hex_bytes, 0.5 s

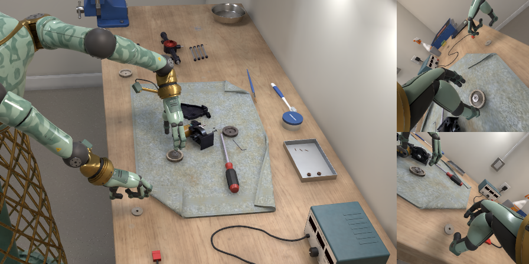R -115 859 843, 9 99 13, 100 -9 1, 25, tips 13 13 91, 13 66 92, 5 37 61. L -25 841 1059, 0 100 0, -45 0 89, 61, tips 13 -2 104, 20 -76 105, 6 -76 106. Camera 912, 3 61 79, 100 -5 0

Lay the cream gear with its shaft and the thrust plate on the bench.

8686915C4800800800AD68008008008008008008007FF80C9279245E0800800800404800800800800800800800800800
